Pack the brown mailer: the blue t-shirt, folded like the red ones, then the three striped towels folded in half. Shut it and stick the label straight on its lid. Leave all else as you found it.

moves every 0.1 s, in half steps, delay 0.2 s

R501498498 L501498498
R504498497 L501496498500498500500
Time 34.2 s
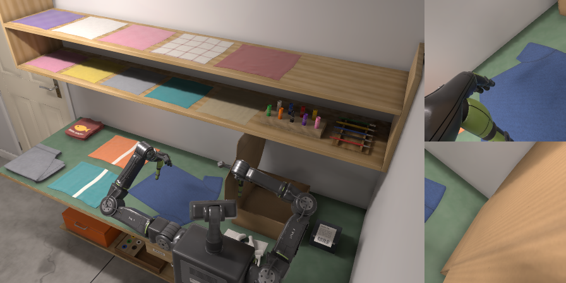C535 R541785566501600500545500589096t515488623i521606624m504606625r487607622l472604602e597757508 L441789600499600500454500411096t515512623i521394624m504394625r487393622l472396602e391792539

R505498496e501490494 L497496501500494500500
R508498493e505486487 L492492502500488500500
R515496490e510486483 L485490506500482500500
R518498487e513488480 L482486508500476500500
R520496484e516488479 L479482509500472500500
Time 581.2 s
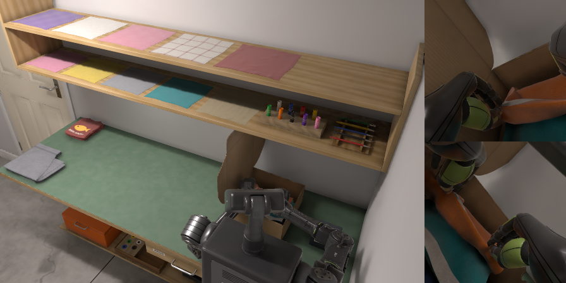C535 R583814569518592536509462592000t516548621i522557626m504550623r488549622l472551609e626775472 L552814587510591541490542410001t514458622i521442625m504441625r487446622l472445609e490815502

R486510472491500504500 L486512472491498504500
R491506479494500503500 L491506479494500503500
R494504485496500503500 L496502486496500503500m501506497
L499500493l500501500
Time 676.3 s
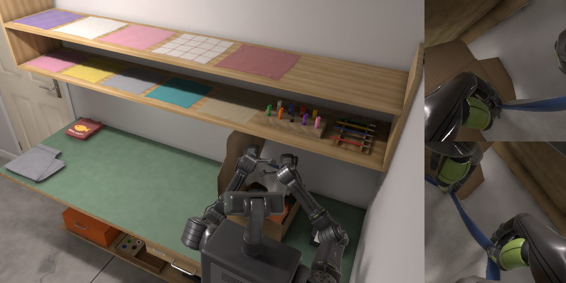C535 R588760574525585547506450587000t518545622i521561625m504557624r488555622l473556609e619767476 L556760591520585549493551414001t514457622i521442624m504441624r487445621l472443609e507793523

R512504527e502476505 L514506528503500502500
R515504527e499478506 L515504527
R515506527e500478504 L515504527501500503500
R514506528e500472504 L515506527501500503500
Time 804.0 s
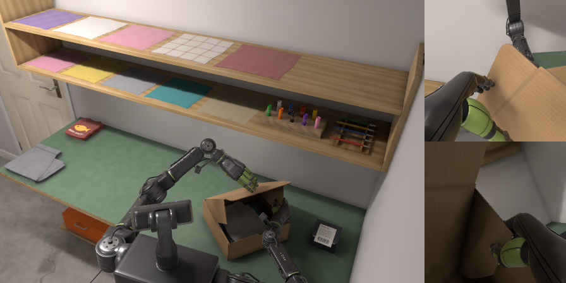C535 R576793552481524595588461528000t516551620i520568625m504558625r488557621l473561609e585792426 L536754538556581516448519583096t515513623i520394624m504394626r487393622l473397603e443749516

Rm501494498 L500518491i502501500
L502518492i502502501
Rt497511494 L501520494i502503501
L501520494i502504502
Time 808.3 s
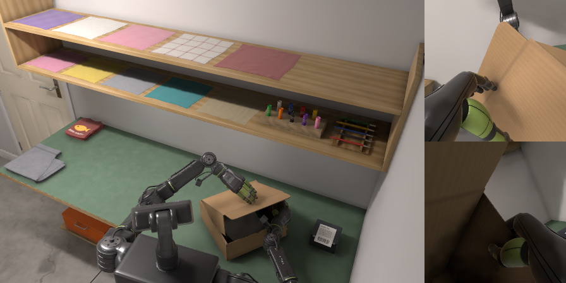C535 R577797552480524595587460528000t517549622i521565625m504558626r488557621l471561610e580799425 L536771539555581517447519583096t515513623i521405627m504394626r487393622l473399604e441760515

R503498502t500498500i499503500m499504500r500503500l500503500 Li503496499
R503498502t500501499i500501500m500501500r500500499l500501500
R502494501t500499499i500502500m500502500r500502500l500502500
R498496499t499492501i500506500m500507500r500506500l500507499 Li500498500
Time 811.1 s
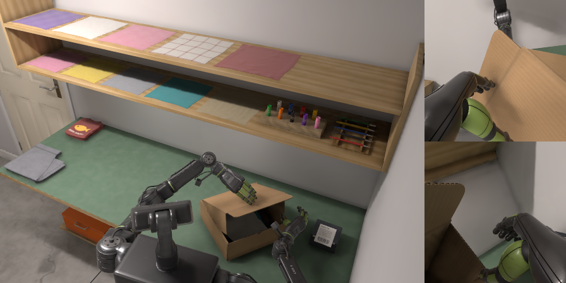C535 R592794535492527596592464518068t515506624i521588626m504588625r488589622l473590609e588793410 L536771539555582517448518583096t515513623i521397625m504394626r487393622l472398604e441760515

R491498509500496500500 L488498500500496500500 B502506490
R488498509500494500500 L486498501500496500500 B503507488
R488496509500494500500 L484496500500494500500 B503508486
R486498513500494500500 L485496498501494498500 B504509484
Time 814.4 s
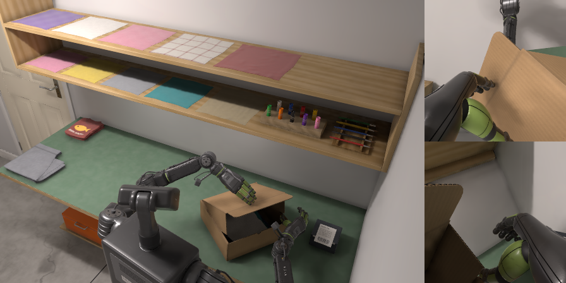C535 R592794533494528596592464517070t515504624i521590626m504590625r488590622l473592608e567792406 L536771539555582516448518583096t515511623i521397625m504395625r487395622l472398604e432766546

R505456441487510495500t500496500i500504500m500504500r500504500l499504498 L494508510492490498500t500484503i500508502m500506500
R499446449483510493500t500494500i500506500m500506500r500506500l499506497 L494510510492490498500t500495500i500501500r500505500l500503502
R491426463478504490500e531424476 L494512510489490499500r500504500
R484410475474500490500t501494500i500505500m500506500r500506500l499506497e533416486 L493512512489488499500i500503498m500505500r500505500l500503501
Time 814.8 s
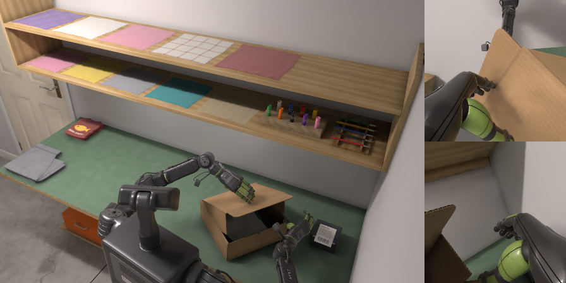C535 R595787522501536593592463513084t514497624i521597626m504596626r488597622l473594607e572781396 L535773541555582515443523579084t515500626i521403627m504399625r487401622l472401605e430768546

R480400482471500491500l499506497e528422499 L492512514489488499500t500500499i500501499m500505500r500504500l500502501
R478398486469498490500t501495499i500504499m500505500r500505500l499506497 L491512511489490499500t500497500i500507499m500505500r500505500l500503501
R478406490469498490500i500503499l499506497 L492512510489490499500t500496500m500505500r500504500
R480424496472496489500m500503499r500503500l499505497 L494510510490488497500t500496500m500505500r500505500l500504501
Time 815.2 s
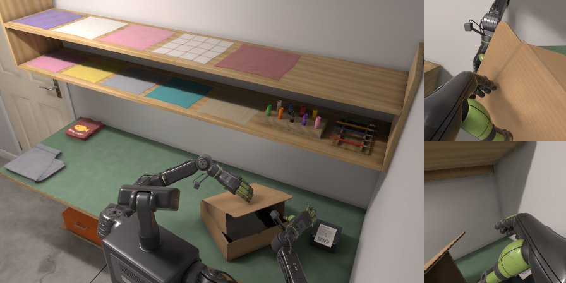C535 R592768516505553585589459520096t515490624i521603625m504603626r488603622l473599605e578765395 L534776544554583513437530571080t515501625i521405626m504406625r488406622l473407608e427771545

R480448503476492486500m500502500l500503498 L493512512490488497500t500496500i500504500m500505500r500504500
R484470507480490482500m500501500 L492510514489488499500t500496500i500505500m500505500r500505500l500504501
R483480509481486480500 L493510512491490500500t500496500i500506500m500505500r500504500
R483482509482486479500 L493510512491490500500t500496500i500505500m500505500r500505500l500505500
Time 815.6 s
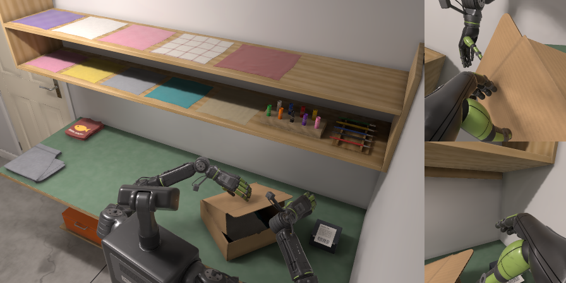C535 R588754515509568573584455532096t516488623i521605624m504606625r488607622l472602604e580758401 L533779546555583511432536563070t515496625i521411625m504411625r488412622l473411609e424774545

R483482511485486478500 L493510512489488499500t500496500i500504500m500505500r500504500
R480484512484484480500e504482514 L493510512490488497500t500496500i500505500m500505500r500505500l500505500
R479484513484484480500 L493510512490490497500t500496500m500504500r500504500
R477484512484486480500 L493508512489490499500t500496500i500505500m500505500r500505500l500505500
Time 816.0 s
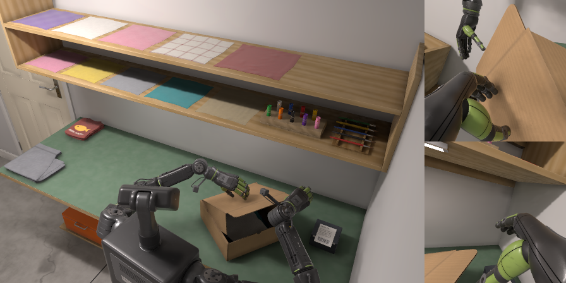C535 R585752517513575565572448546096t516488623i521605624m504606625r488607622l473602604e581755404 L532782549554583510427541554059t515491625i521417625m504417625r488417622l473416609e421777544

R476488514484486480500 L493508512489488499500t500496500i500504500m500504500r500504500
R475488516484484480500 L492508514489488499500t500496500i500505500m500505500r500505500l500505500
R475488516484484480500 L492508514489490499500t500496500i500504500m500504500r500504500
R473490515485486478500 L492508514489490499500t500495500i500505500m500505500r500505500l500505500
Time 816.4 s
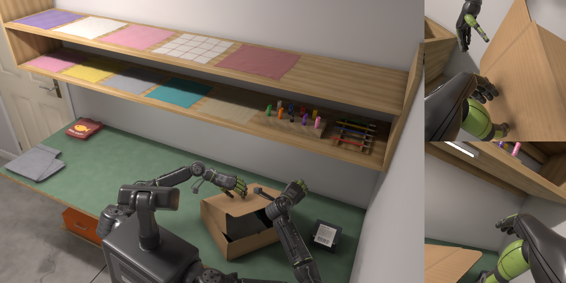C535 R581749520518580557557444560096t516488623i521605624m504606625r488607622l473602604e581752409 L531784552555583508423546545049t515487625i521423625m504423625r488423622l473421609e419779544

R471490516485486478500 L492506514492488498500t500495500i500504500m500504500r500504500
R470490517484484480500 L492506514492488498500t500495500i500505500m500505500r500505500l500505500
R470492517484484480500 L490506513489490499500t500495500i501504500m500504500r500504500
R470492517484486480500 L492506514489490499500t500495500i501505500m500505500r500505500l500505500
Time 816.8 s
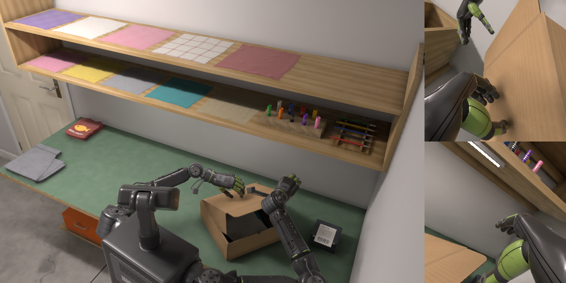C535 R576747524526583550540444572096t516488623i521605624m504606625r488607622l473602604e581749415 L530786555555583506421550535038t515481625i520428625m504428625r488428622l473426609e417781543

R469492519484486480500e496478532 L492506514489488499500t500495500i500504500m500504500r500504500e498504499
R467494518484484480500e494476531 L492506514489488499500t500495500i500505500m500505500r500505500l500505500e491502500
R465494517484484480500 L492506514489490499500t500495500i500504500m500504500r500504500l500504500
R465494517484486480500 L493506512490490497500t500495500i500505500m500505500r500505500l500505500
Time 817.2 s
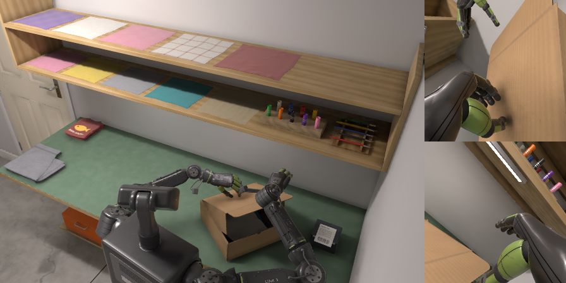C535 R570746528534584543523448583096t516488623i521605624m504606625r488607622l473602604e580744422 L529788558556583504419553524027t515476625i521434625m504434626r488434622l473431609e414782542

R465496517485486478500 L493506512492488498500t500495500i500504500m500504500r500504500l500504500
R463498516484486480500 L493506512491488500500t500495500i500505500m500506500r500505500l500505500
R461506513484486487500 L493508512489490499500t500495500i500504500m500504500r500504500l500504500
R457516508485488494500 L493508512489490499500t500494500i500505500m500506500r500505500l500505500
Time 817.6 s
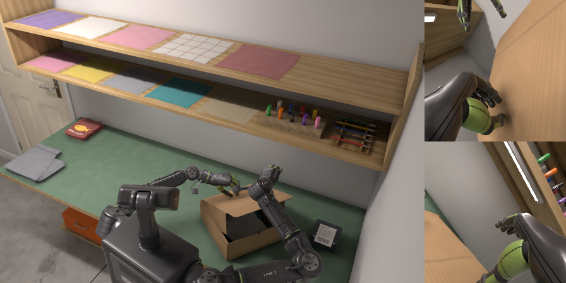C535 R563746531543582537506457590096t516488623i521605624m504606625r488607622l473602604e578740430 L527790561557582503418556513015t515470625i521439625m504439626r488439622l473437609e412783542

R453532499485490498500 L493506512491490500500t500494500i500505500m500506500r500505500l500505500
R453544490486492504500 L495506509494490499500t500495500i500505500m500506500r500505500l500505500
R465538490491494504500 L497504505494494499500t499494500i500506500r500505500l500505500
R477522492495496502500 L499500502497496498500t499494500
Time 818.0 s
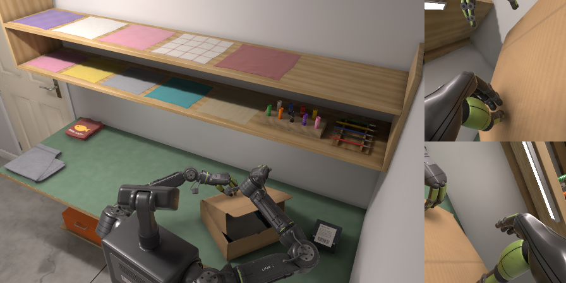C535 R553752533544584531496467594096t516488623i521605624m504606625r488607622l473602604e577741435 L526792564557582501418557503002t516463625i521445626m504446626r488445622l472443609e411784541

R489508496 Lt500491497i499506498m500503499
R495502497499500502500 Lt502483493i499510496m500505497
R499498497 Lt502484494m500504498
Lt502486495
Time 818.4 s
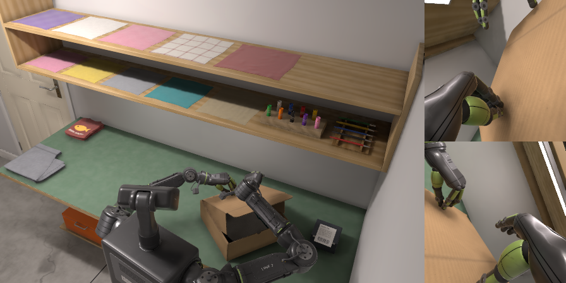C535 R549756531542586529495471595096t516488623i521605624m504606625r488607622l473602604e577742435 L526792565558582501418558499000t515458625i521449626m504450626r488449622l472447609e411784541

Lt501495498i499505498m500501499
Lt501499499i500502499m500501500
hold
R500498496 L502498497t501497499i500503499
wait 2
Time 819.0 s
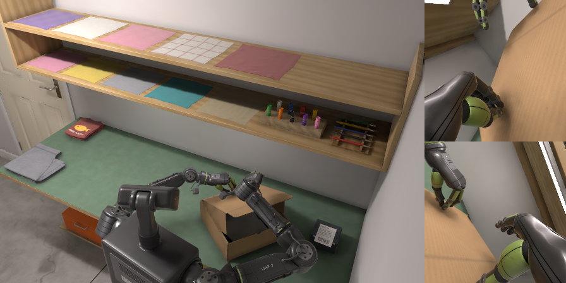C535 R549756531542586528495471596096t516488623i521605624m504606625r488607622l473602604e577742435 L526792565558582501418558499000t515458624i522448626m504450625r488449622l472447609e411784541

hold
hold
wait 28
R498500499 L496498503
R499504497e501498498 L493498508
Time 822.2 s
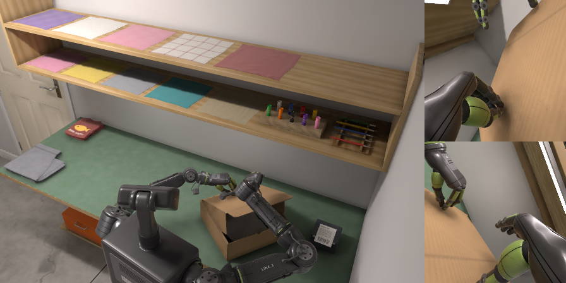C535 R549756531542586529495471596096t516488623i521605624m504606625r488607622l473602604e577742435 L527792565558582501418558499000t515458624i522449626m504450625r488449622l472447609e411784541

R499510497e503502495 L488498518500498500500
R500514496e503508495 L484500525501498498500
R499520493e504516493 L482504533499498497500t501495499
R501522489502500501500e504516489 L481504538499496497500
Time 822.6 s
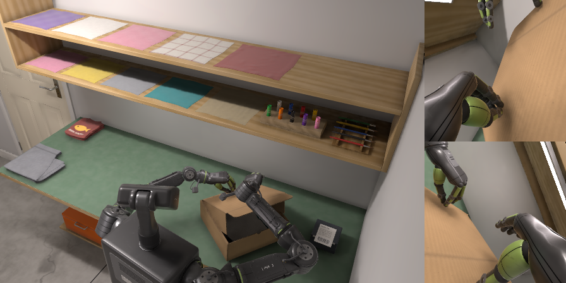C535 R550759531542586529495471596096t515488623i521605624m504606625r488607622l473602604e577742434 L524793569558581501419558499000t515458624i522449626m504450625r488449622l472447609e410784541

R502524488503500502500e505516482 L480506537500496496500e499506502
R505520487503500502500 L481504535t500497499
R506520485503500502500 L482506536502496497500
R504522484504500500500t500499500 L484512532499496497500i499503499
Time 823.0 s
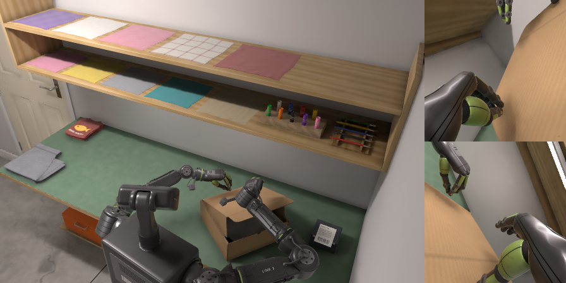C535 R550764529541586530495469595096t515488623i521605624m504606625r488607622l473602604e578745431 L520794577560580502420560497000t515458624i522448626m504450625r488449622l472447609e409785541

R505522482 L485514531499496497500
R506522485503500502500 L485516531501496498500
R505522487 L487520532502496497500t501497499
R503522486503500502500 L487526532
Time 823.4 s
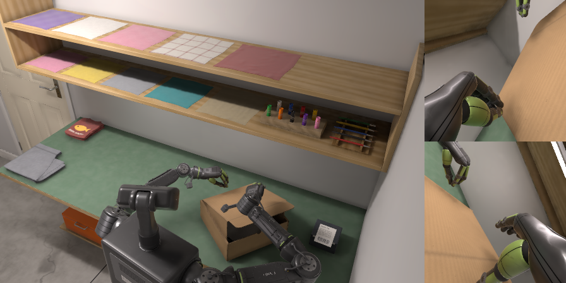C535 R552769526540586532495467594096t515488623i521605624m504606625r488607622l473602604e579749426 L517797585562579504422562494000t514458624i521448626m504450625r488449622l472447609e409787540

R503522486505500503500 L488532525499498497500
R504522489 L491536520500496496500i500503499
R504522489504500500500t500498499 L497538510
R504524489506500501500 L499538502
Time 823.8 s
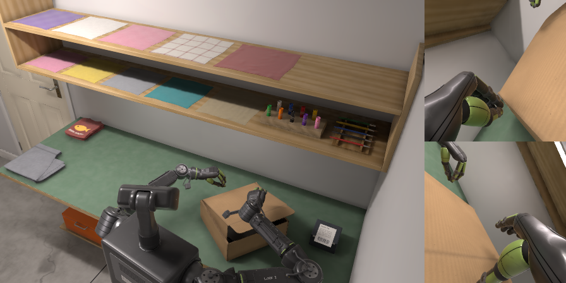C535 R553774524539586534496464593096t515488623i521605624m504606625r488607622l473602604e580753422 L515804591564577505424564493000t514458624i521448626m504450625r488449622l472447609e412790538

R504524489 L501542498
R503522490503500502500t500499500 L502542497
R503522490505500503500 L503534495
R503524490505500503500 L504524493500498500500
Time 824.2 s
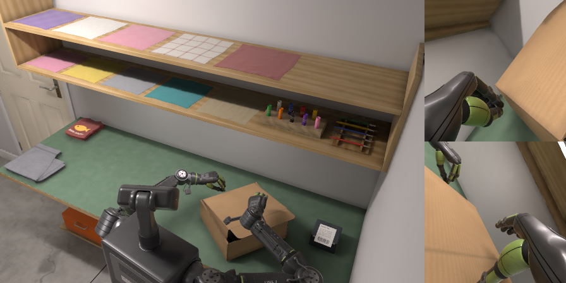C535 R554779522538585537497461592096t515487623i521605624m504606625r488607622l473602604e580756418 L515814591564577506424564493000t514458624i521448626m504450625r488449622l472447609e415794535

R502524492505500503500 L503512490
R502524492506500501500 L502504488t501496499m500500499
R502524492506500501500t501501500 L500500491
R500524491505500503500
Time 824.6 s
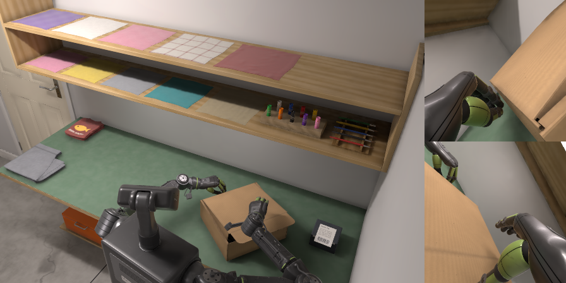C535 R554785521536584540498458591096t515486622i521605624m504606625r488607622l473602604e580760414 L516817590564577506424564492000t515458624i521448626m504450625r488449622l472447609e415796533

R501524494505500503500 Lt501496499i499504499m500501500
R501524494506500501500 Li500503499
R501526494508500502500t501501501e497514485
R499526493507500504500 Lt500498499i500502499
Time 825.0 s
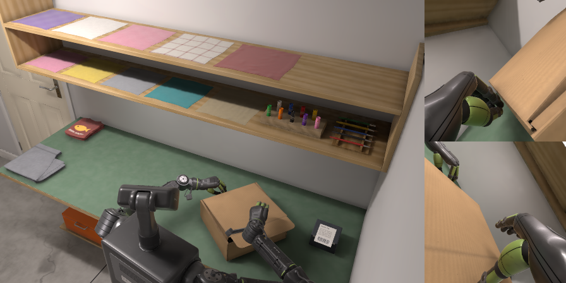C535 R555790520535583543498454589096t515487622i521605624m504606625r488607622l473602604e580764411 L516818589564577506424564492000t515458624i521448626m504450625r488449622l472447609e415796533

R499526493507500504500 Lt500498499
R501526494508500502500t501501500 Lt501498499i500499500m501500500
R501524494510500503500 Lt501497499
R500520496509500505500 Li500499500
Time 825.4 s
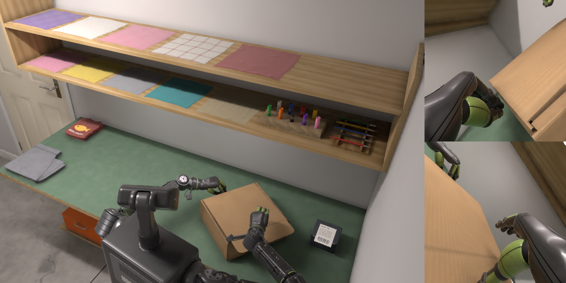C535 R555796519533582548499450586096t515488623i521605624m504606625r488607622l473602604e579767407 L516818589564577506424564492000t514460625i521451625m504450625r488449622l472447609e415796533

R499516497507500504500t501500500 Lt501496499
R499512497508500502500t502499499 Lm499500500
R501510498510500503500t502497499
R501510498509500505500t503496498
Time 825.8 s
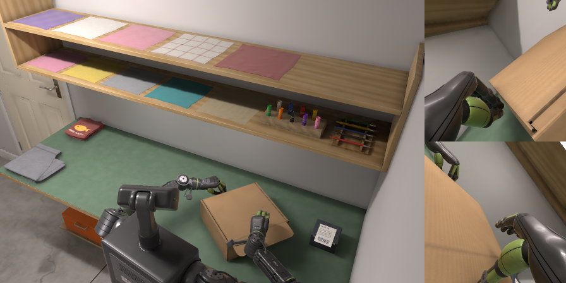C535 R555800518530579553501445583096t514489623i521605624m504606625r488607622l473602603e578770404 L516818589564577506424564492000t514460624i521451625m505450625r488449622l472447609e415796533

R498512499509500505500t503495498
R498514499510500503500
R497516501509500505500t504496499 Lt500497499
R498514503509500505500t505496499
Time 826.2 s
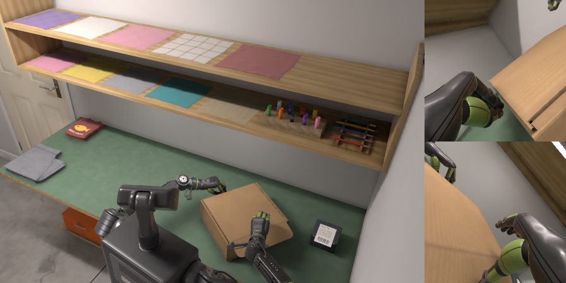C535 R555801519528577557502440580096t513488622i521605624m504606625r488607622l473602603e577773402 L516818589564577506424564492000t514460625i521451625m504450625r488449622l472447609e415796533

R496512503
R496510503t506497499
R496508503503502502500t507497499
hold
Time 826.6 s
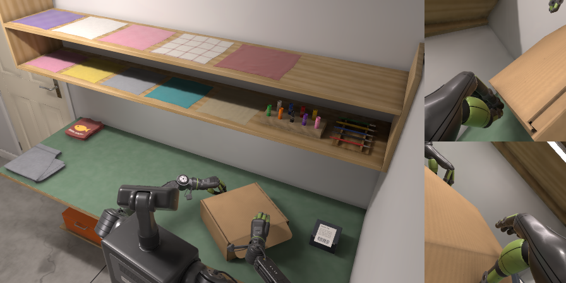C535 R555803519527576560503437578096t513486621i521605624m504606625r488607622l473602603e576775402 L516818589564577506424564492000t514460624i521451625m504450625r488449622l472447609e415796533

Rt508498499
hold
R497504501502500501500t508497499 Li501498500
hold
Rt508496500 L497498501
Li500498500
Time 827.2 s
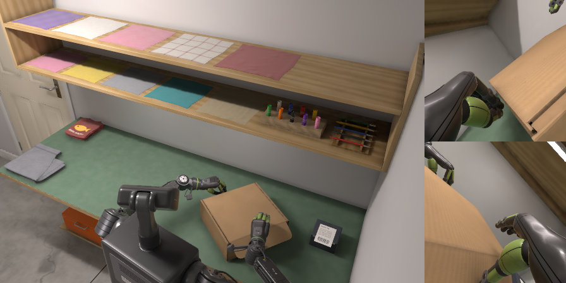C535 R555803519527575560503437578096t514486621i521605624m504606625r488607622l473603603e576776402 L516818589564577506424564492000t514460624i522451625m504450625r488449622l472447609e415796533

Rt508497499
Rt508498499
hold
Rt509498499
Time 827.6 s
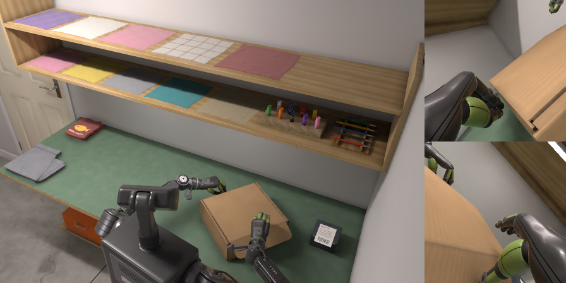C535 R556803519527575560503437578096t515485621i521605624m504606625r488607622l473603603e576775402 L516818590564577506424564492000t514460624i521451625m504450625r488449622l472447609e415796533

Rt508498499
Rt506498499
hold
Rt505498499
Rt505498499
Rt505498500
Rt504498500
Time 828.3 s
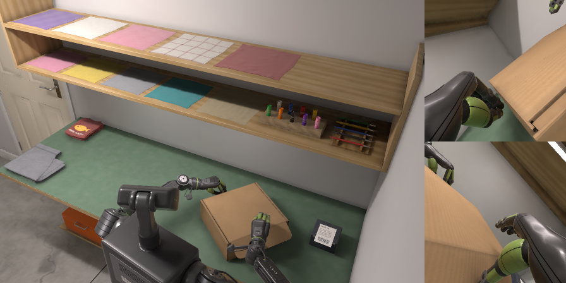C535 R555803519527575560503437578096t514486621i521605624m504606625r488607622l472603603e576776402 L516818590564577506424564492000t514460624i521451625m504450625r488449622l472447609e415796533

hold
hold
hold
hold
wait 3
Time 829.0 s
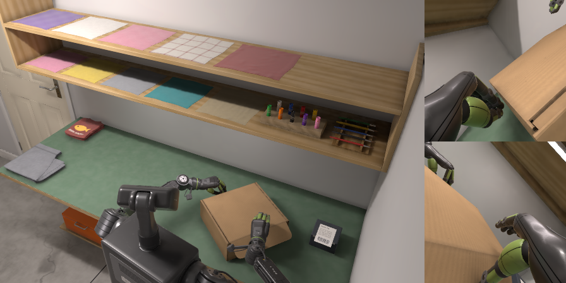C535 R555803519527575560504437578096t513486621i521605624m504606625r488607622l472603603e576776402 L516818590564577506424564492000t514460624i521451625m504450625r488449622l472447609e415796533

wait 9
Lt500498499
hold
hold
Lt501496498
hold
hold
Lt501496499i500499500
Lm500501499
hold
hold
Li501498500
hold
hold
hold
Li500498500
Li500498500
Li500498500
hold
hold
hold
L499498497
R495504502 L500498496
R494506506 L501498494
R493508508 L501498494t500496499
R492508510
